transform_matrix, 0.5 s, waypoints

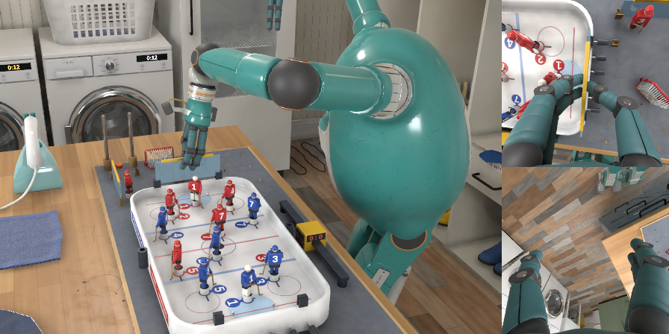R 310 -310 313, 1 0 -100, 0 100 0, 126, tips 0 -75 146, 12 74 147, -12 74 147. L 448 323 123, 18 20 -96, 46 -88 -10, 0, tips 0 8 145, 12 -7 147, -12 -7 147. Base. Camera 152 1571 718, 11 -90 -43, -99 -13 1
right matrix: -1.000 0.001 0.013 0.310 0.001 1.000 -0.001 -0.310 -0.013 -0.001 -1.000 0.313; gripper: 0.126; thumb: 0.000 -0.075 0.146; index: 0.012 0.074 0.147; middle: -0.012 0.074 0.147
left matrix: 0.868 0.462 0.183 0.448 0.427 -0.882 0.201 0.323 0.254 -0.096 -0.962 0.123; gripper: 0.000; thumb: 0.000 0.008 0.145; index: 0.012 -0.007 0.147; middle: -0.012 -0.007 0.147
base: 0.000 0.000 0.000

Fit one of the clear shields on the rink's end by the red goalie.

left matrix: 0.868 0.462 0.184 0.448 0.427 -0.882 0.201 0.323 0.255 -0.096 -0.962 0.114; thumb: 0.000 0.002 0.142; index: 0.012 0.000 0.144; middle: -0.012 0.000 0.144
